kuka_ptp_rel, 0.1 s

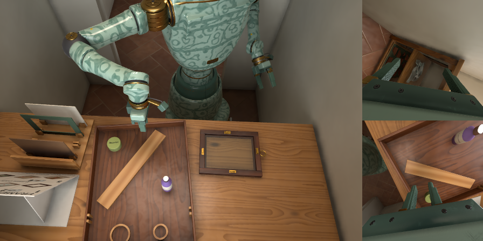R joints 102 85 -88 119 121 -109 6, 418 -423 960, 11 -5 -99, 88 -45 12, 29. L joints -40 23 -10 125 -34 -30 -24, 295 265 704, 82 2 -57, 57 2 82, 110. Torso joints 270. Base. Camera 916 -476 1800, -47 19 -86, 39 92 -1

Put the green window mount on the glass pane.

R: PTP_REL {A1 -0.04, A2 3.46, A3 0.99, A4 -1.56, A5 1.67, A6 -1.30, A7 -4.15}
